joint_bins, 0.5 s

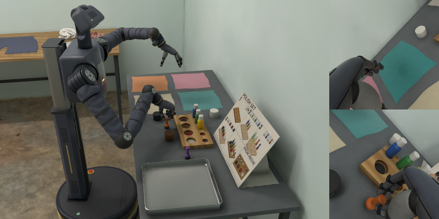R joints 37 27 -56 120 23 -87 44, 463 -36 68, 0 0 -100, 93 38 0, 12, tips 15 32 124, 24 59 126, 6 59 125, -9 40 59, -21 40 54. L joints 73 76 -61 124 69 -75 43, 489 310 242, 0 0 -100, -100 8 0, 96, tips 15 12 123, 21 -106 124, 4 -106 125, -13 -107 122, -28 -104 102. Torso joints 667. Base. Camera 473 -1658 1070, -1 86 -50, 100 1 -1

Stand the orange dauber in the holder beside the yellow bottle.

136 126 135 133 137 115 128 0 128 128 128 128 128 128 128 128 128 127 129 126 127 130 126 128 128 128 128 128 128 128 255 128 128 128 128 128 128 128 128 128 128 128 128 128 128 128 128 128 128 128
